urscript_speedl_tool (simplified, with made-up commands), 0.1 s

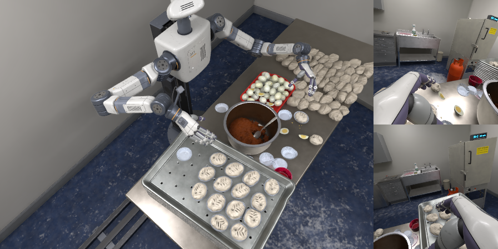R -7 948 614, 73 67 16, 34 -14 -93, 96, tips 15 -12 123, 21 106 124, 4 106 125, -13 107 122, -28 104 102. L 493 1136 948, -47 67 -58, -69 13 71, 96, tips 15 12 123, 21 -106 124, 4 -105 125, -13 -106 122, -28 -104 102. Base. Camera 1330, -9 83 56, 99 10 0

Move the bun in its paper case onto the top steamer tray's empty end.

right: speedl(in_tool([0.000, 0.000, 0.000, 0.00, 0.00, 0.00]), a=5)
right: rq_move(0)
right: set_thumb([0.000, 0.000, 0.000])
right: set_index([0.000, 0.000, 0.000])
right: set_middle([0.000, 0.000, 0.000])
right: set_ring([0.000, 0.000, 0.000])
right: set_little([0.000, 0.000, 0.000])
left: speedl(in_tool([-0.111, -0.092, 0.165, -0.26, -0.13, 0.48]), a=5)
left: rq_move(0)
left: set_thumb([0.000, 0.000, 0.000])
left: set_index([0.000, 0.000, 0.000])
left: set_middle([0.000, 0.000, 0.000])
left: set_ring([0.000, 0.000, 0.000])
left: set_little([0.000, 0.000, 0.000])
set_base([0.000, 0.000, 0.00])
